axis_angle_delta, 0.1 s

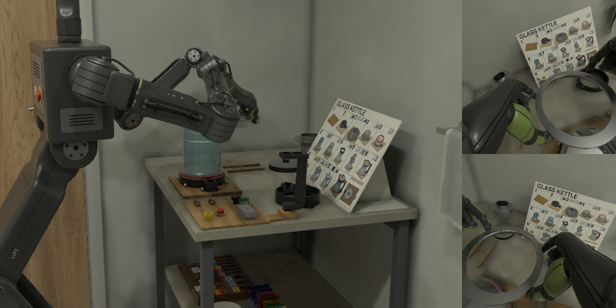R 550 67 224, 9 40 -91, 98 -20 1, 51, tips 8 2 124, 12 91 125, 6 45 63, -10 43 56, -22 42 51. L 576 208 224, -8 -38 -92, -98 20 0, 47, tips 10 -5 124, 12 -90 125, 6 -45 63, -10 -43 56, -22 -42 51. Base. Camera -296 -1799 623, 39 89 -24, 92 -40 0

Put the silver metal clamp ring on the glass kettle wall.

right position: -4.1 1.8 0.2; rotation: 0.17 0.09 0.98 3.6; gripper: 3.6; thumb: 0.7 1.1 0.1; index: 0.3 -1.0 0.1; middle: 0.0 0.0 0.0; ring: 0.0 0.0 0.0; little: 0.1 -0.1 0.0
left position: -4.9 1.1 0.1; rotation: -0.15 0.33 0.93 2.1; gripper: 3.2; thumb: 0.5 -0.8 0.1; index: 0.3 0.9 0.1; middle: 0.0 0.0 0.0; ring: 0.0 0.0 0.0; little: 0.1 0.1 0.1
base: 0.0 0.0 0.0
